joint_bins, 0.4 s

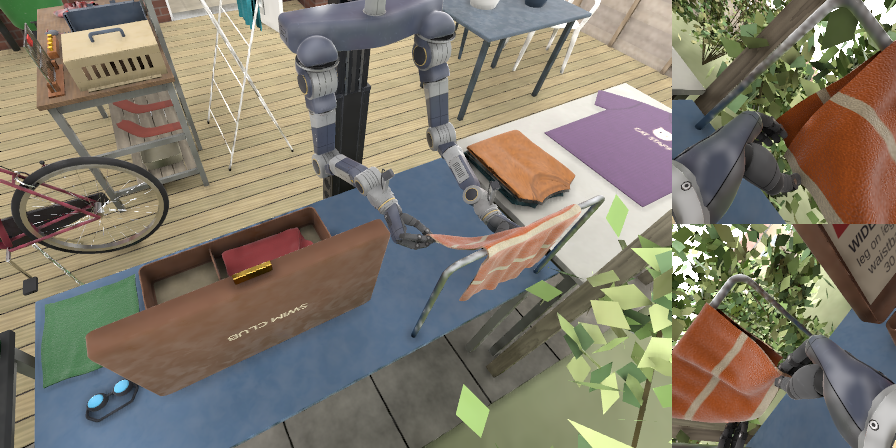R joints -4 15 2 100 10 -40 82, 626 -126 1023, 67 72 -18, 70 -69 -18, 0, tips 15 42 125, 21 52 126, 4 50 125, -12 47 122, -28 49 110. L joints 7 31 -24 56 51 8 51, 737 103 950, 72 -70 0, -70 -72 -1, 60, tips 14 -9 124, 21 -84 126, 4 -84 126, -13 -84 122, -27 -87 110. Torso joints 595. Base. Camera 1014 -620 1806, -54 29 -79, 44 90 2

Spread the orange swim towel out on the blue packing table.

130 131 128 118 133 138 123 1 128 128 128 128 128 128 128 128 128 128 128 128 128 128 128 157 138 81 125 120 131 165 158 128 128 128 128 128 128 128 128 128 128 128 128 128 128 128 128 128 128 128
